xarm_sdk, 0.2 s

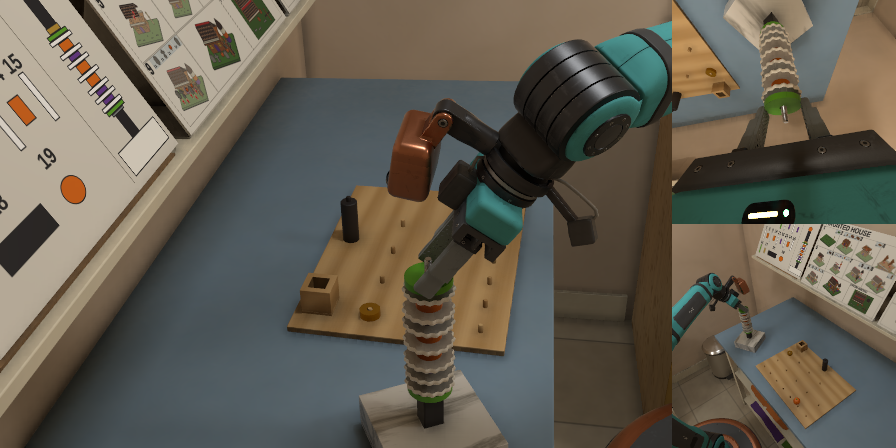R 516 296 1072, 57 3 -82, -5 100 0, 45. Camera 423 1002 1564, 22 -83 -52, -97 -22 -7
arm.set_servo_cartesian([515.8, 296.4, 1071.8, -180.0, 35.0, -177.0])
arm.set_gripper_position(347)

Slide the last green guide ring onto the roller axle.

arm.set_servo_cartesian([516.1, 296.5, 1066.7, -180.0, 35.0, -177.0])
arm.set_gripper_position(270)
